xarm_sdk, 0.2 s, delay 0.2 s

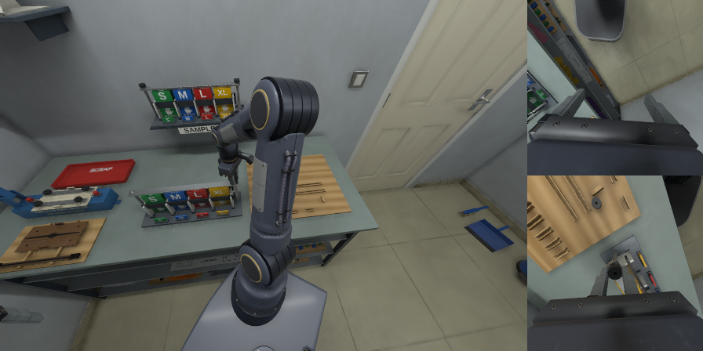R 326 -434 176, 0 0 -100, -15 99 0, 25. L 409 175 302, 0 0 -100, 0 100 0, 110. Base. Head -63 49. Camera 7 -70 737, 29 -59 -75, -89 -45 0
right.set_servo_cartesian([325.7, -434.1, 175.8, 179.9, -0.1, -171.2])
right.set_gripper_position(190)
left.set_servo_cartesian([409.5, 175.3, 301.7, 180.0, -0.1, -180.0])
left.set_gripper_position(850)
base.move(0.0, 0.0, 0.0)
head.move(-63.4, 48.9)

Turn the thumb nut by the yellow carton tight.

right.set_servo_cartesian([325.5, -434.0, 175.1, 179.9, -0.1, -222.9])
right.set_gripper_position(148)
left.set_servo_cartesian([409.3, 175.2, 301.9, 180.0, -0.1, -180.0])
head.move(-63.2, 48.9)
